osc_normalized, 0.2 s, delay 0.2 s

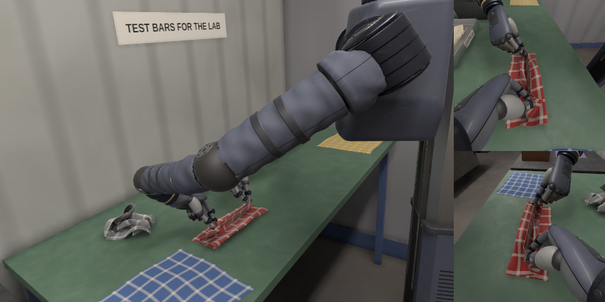R 394 -122 48, -54 20 -82, 50 85 -12, 0, tips 13 49 123, 16 58 125, 7 46 63, -10 42 56, -22 42 51. L 465 61 49, -54 20 -82, 18 98 13, 0, tips 18 -52 122, 15 -63 125, 6 -45 63, -10 -43 56, -22 -42 51. Base. Camera 156 809 530, 29 -90 -31, -96 -28 -9

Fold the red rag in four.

[-0.041, 0.017, 0.103, -0.028, -0.078, 0.000, 0.99, 0.000, 0.000, 0.000, 0.000, 0.000, 0.000, 0.000, 0.000, 0.000, 0.000, 0.000, 0.000, 0.000, 0.000, 0.000, -0.024, 0.007, 0.101, -0.031, -0.078, 0.001, 0.99, 0.000, 0.000, 0.000, 0.000, 0.000, 0.000, 0.000, 0.000, 0.000, 0.000, 0.000, 0.000, 0.000, 0.000, 0.000, 0.000, 0.000, 0.000]
